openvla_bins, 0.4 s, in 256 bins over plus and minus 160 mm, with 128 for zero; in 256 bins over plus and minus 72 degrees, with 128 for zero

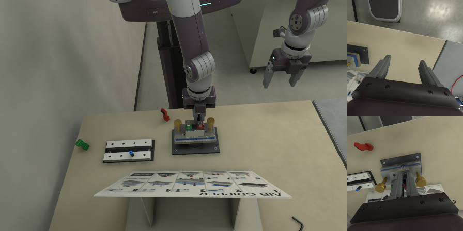R 86 2 696, 10 58 81, 100 -6 -8, 13. L 354 -112 685, 10 58 81, 99 -6 -8, 76. Base. Camera 719, -10 -58 -81

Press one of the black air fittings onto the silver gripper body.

128 130 132 128 128 128 0 128 128 128 128 128 128 206 128 128 128
